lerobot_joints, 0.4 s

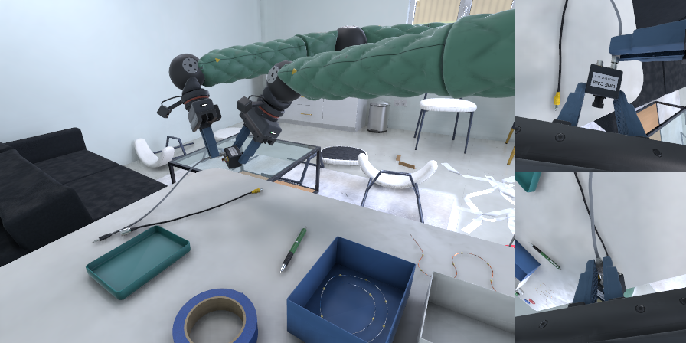R joints 93 32 -98 48 -57 88 4, 1017 -307 115, -17 43 -89, 15 -88 -45, 9. L joints 94 -2 -101 67 70 -57 -84, 950 -308 107, 52 -24 -82, 19 -90 39, 39. Torso joints 577. Camera 1060 379 364, -20 -89 -41, -97 24 -5
{"right_j1.pos": 92.6, "right_j2.pos": 31.8, "right_j3.pos": -98.3, "right_j4.pos": 48.4, "right_j5.pos": -56.8, "right_j6.pos": 88.4, "right_j7.pos": 4.0, "right_grip.pos": 9, "left_j1.pos": 94.0, "left_j2.pos": -1.6, "left_j3.pos": -100.7, "left_j4.pos": 67.3, "left_j5.pos": 69.8, "left_j6.pos": -57.3, "left_j7.pos": -84.1, "left_grip.pos": 35, "t1.pos": 576.8}

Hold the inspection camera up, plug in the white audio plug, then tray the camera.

{"right_j1.pos": 92.8, "right_j2.pos": 33.5, "right_j3.pos": -98.3, "right_j4.pos": 51.4, "right_j5.pos": -56.9, "right_j6.pos": 87.7, "right_j7.pos": 5.2, "right_grip.pos": 0, "left_j1.pos": 94.0, "left_j2.pos": -1.6, "left_j3.pos": -100.7, "left_j4.pos": 67.3, "left_j5.pos": 69.8, "left_j6.pos": -57.2, "left_j7.pos": -84.1, "left_grip.pos": 27, "t1.pos": 576.9}
